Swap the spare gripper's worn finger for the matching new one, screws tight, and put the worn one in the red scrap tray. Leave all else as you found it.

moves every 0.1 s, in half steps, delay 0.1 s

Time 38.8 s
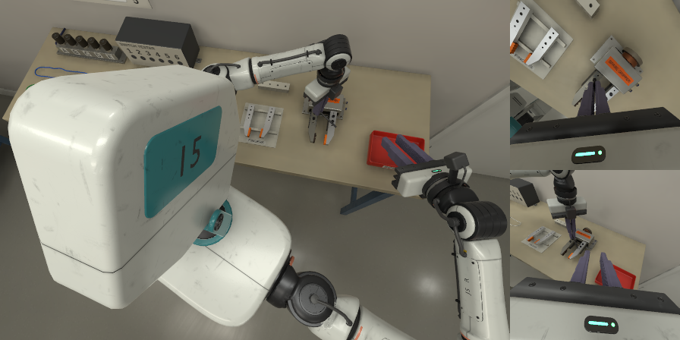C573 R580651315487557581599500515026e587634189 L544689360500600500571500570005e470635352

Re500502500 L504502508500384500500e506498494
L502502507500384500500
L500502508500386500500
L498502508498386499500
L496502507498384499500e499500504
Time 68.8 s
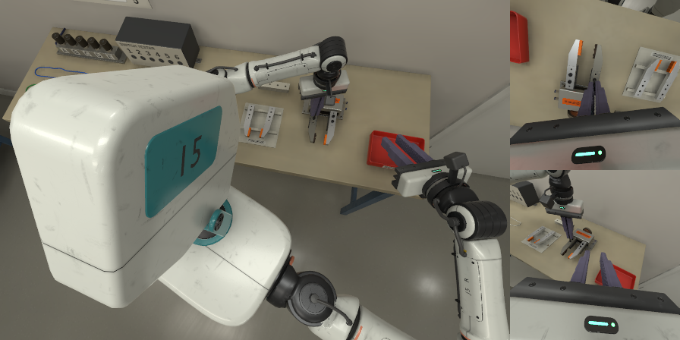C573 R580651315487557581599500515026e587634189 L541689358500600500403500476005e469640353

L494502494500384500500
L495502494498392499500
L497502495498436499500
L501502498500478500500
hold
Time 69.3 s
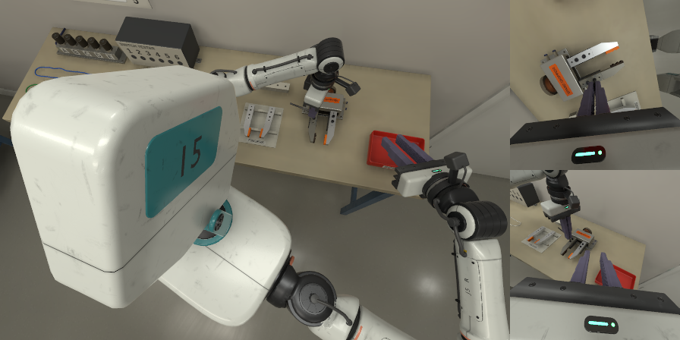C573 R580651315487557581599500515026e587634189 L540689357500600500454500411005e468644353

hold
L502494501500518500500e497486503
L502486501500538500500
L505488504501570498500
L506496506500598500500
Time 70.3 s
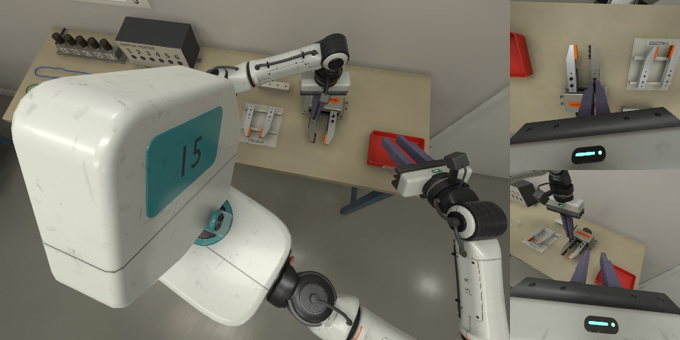C573 R580651315487557581599500515026e587634189 L542687358500600500401500517005e469639352

L506500495500612500500e505488497
L506500494501612498500
L504500493501612498500
L502500492500612500500
L500500492502612501500
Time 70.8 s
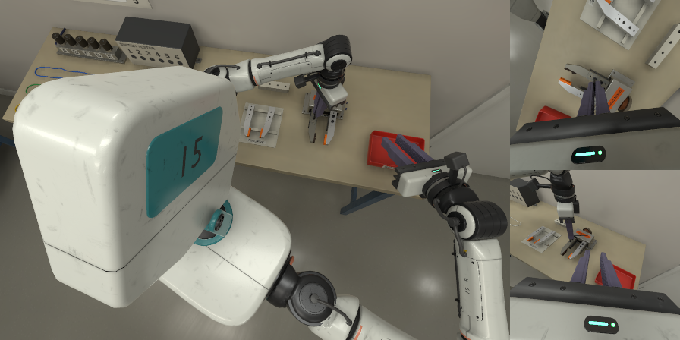C573 R580651315487557581599500515026e587635189 L544687357501600500469501595005e470637352

L500500492502612501500
L498500493500612500500e499494504
L495500494500612500500
L494500494500610500500
L494500494500610500500
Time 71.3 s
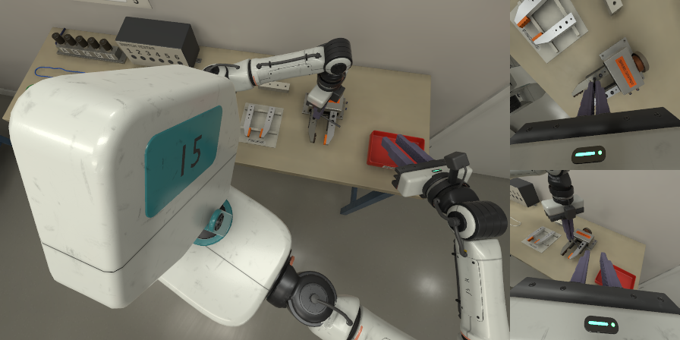C573 R580651315487557581599500515026e587634189 L543687355500600500570500572005e470636352

Re500502500 L492500498500612500500e491494508
L492500500500612500500e491492508
L494498500500612500500e492496506
L493500502500612500500
L492500504500612500500
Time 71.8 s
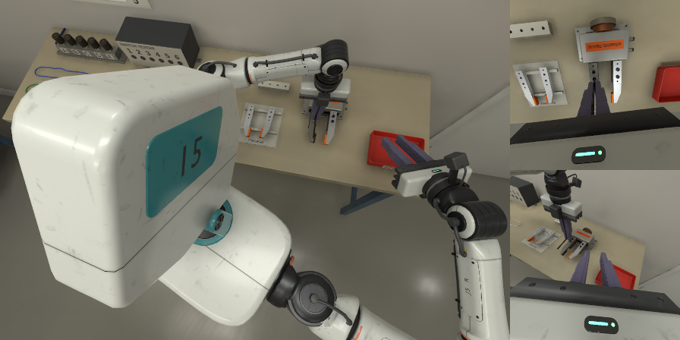C573 R580651315487557581599500515026e587634189 L541687354500600500596500472005e468635354

L492500504500612500500
L494500505500604500500e492492506
L497508503500564500500
L499514502500512500500
L503512499500454500500
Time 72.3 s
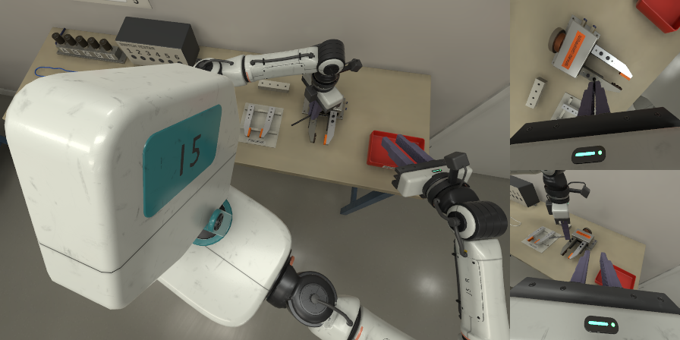C573 R580651315487557581599500515026e587634189 L539689355500600500545500411005e466634355

L506504495498408499500
L508502494500388500500
L508502496500384500500
L509502499500384500500e506500495
L508502500500386500500e506496495
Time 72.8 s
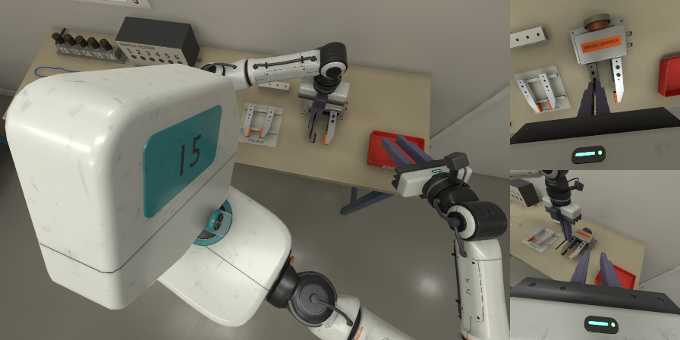C573 R580651315487557581599500515026e587634189 L541689354500600500598500483005e467637354

L508502500500386500500
L508502502500384500500
L507502504500384500500
L506502506500386500500
L504502508500386500500e503500497
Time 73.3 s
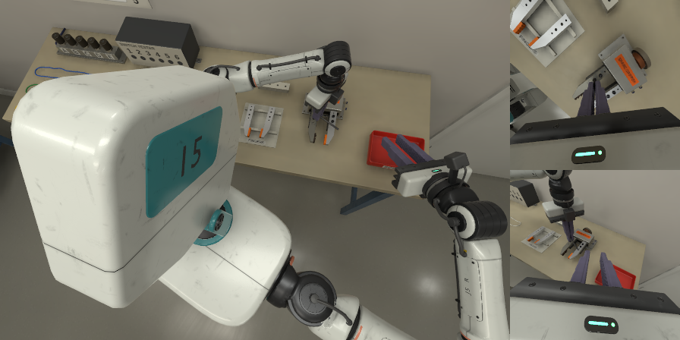C573 R580651315487557581599500515026e587634189 L543689355500600500559500581005e470637352

L502502507500386500500
L500502508500384500500
L500502508500384500500
L498502508500386500500e497504501
L496502505500386500500e495506503
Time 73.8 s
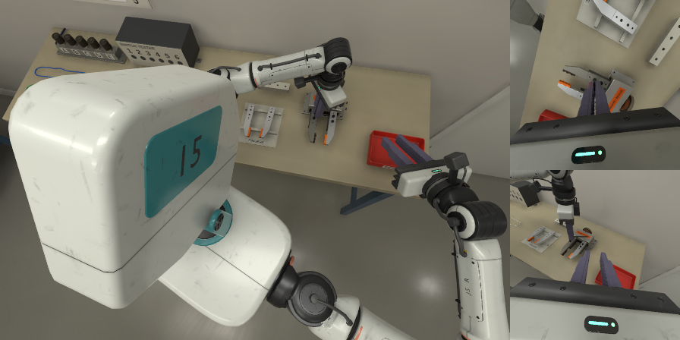C573 R580651315487557581599500515026e587634189 L543689357500600500454500589005e471638351

L494502505500384500500
L492502504500384500500
L493502502500386500500e490508505
L492502500500386500500
L492502498501386498500
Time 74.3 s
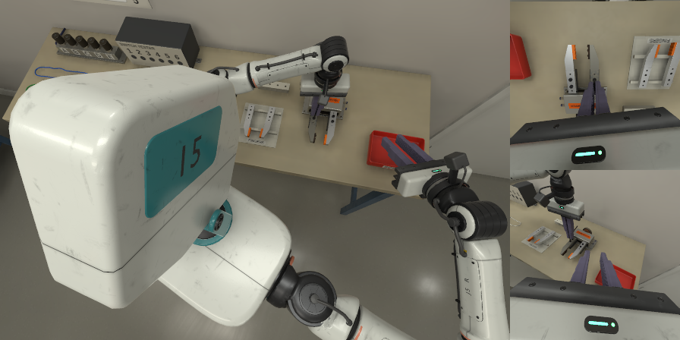C573 R580651315487557581599500515026e587634189 L541689359500600500400500498005e469640352

L493502496499384497500e491506510
L494502494498384499500e493494508
L495502494500394500500e494498505
L499502496500436500500
L501502498498478499500
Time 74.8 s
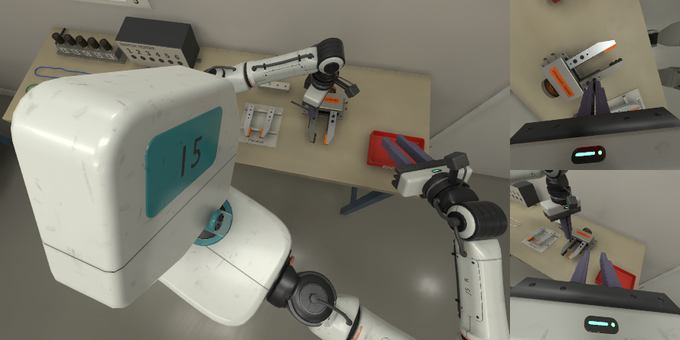C573 R580650315487557581599500515026e587634189 L540689357500600501451500413005e467641354

hold
hold
L502494501500516500500
L504486501500538500500
L505488504501570498500
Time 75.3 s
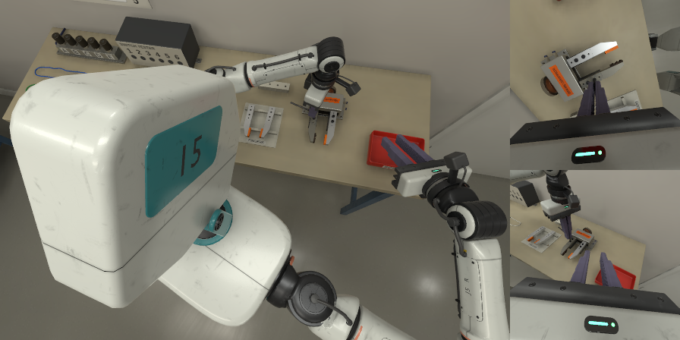C573 R580651315487557581599500515026e587634189 L540688358500600500447500415005e467641354

L505496506501598498500
L505498506500608500500
L508498502500610500500
L508500500502612501500e508484496
L509500499502612501500e506484495
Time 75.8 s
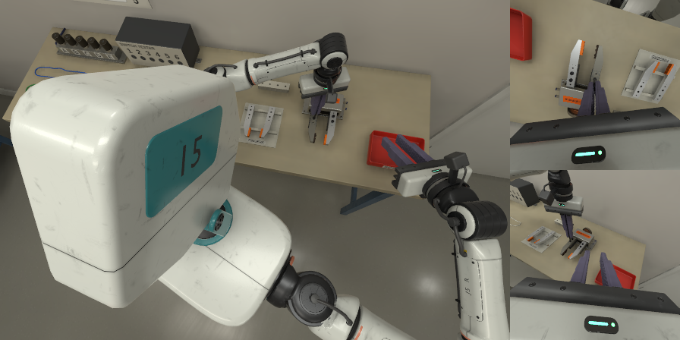C573 R580651315487557581599500515026e587634189 L542687358500600500400500495005e468638353

L507500498500612500500e506492495
L506500495500612500500
L506500495500612500500
L506500494500612500500
Re500500500 L504500493502612501500e501492498
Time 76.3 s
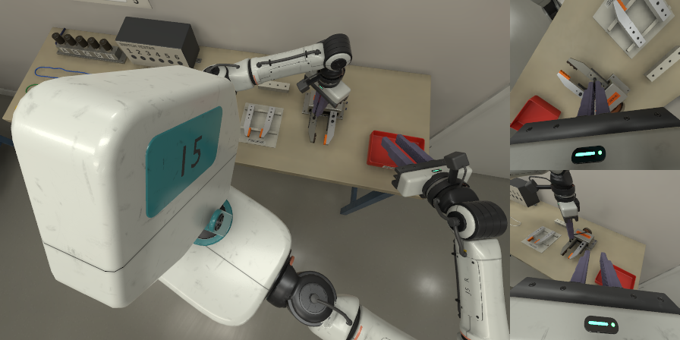C573 R580651315487557581599500515026e587634189 L543687357500600499449501586005e470636352

L500500492502612501500e500490500
L499498491500612500500e499494502
L498500493500612500500e497498503
L496500492500612500500
L495500494500612500500
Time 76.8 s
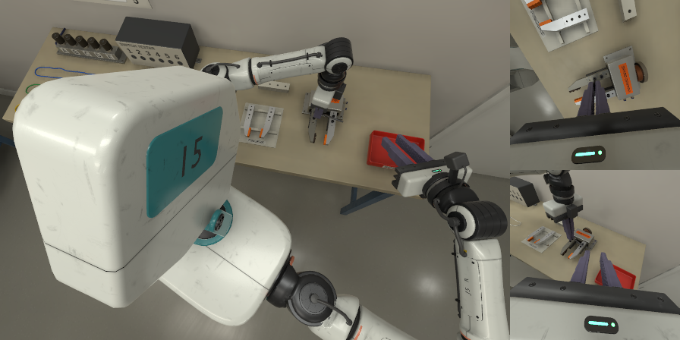C573 R580651315487557581599500515026e587635189 L543687355500600500552500585005e470634352

L493500496500612500500
L492500498500612500500
L492500498500612500500e491492508
L492500500500610500500
L491500501500610500500
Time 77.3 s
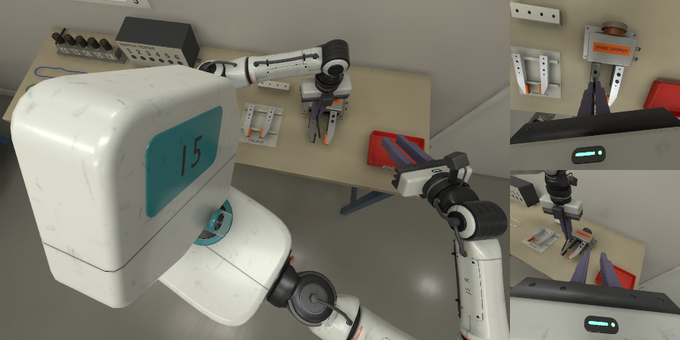C573 R580650315487557581599500515026e587634189 L541687354500600500600500494005e468634354

L492502504500612500500
L494500505500612500500
L496500505500604500500
L497508503500564500500
L499514502500514500500
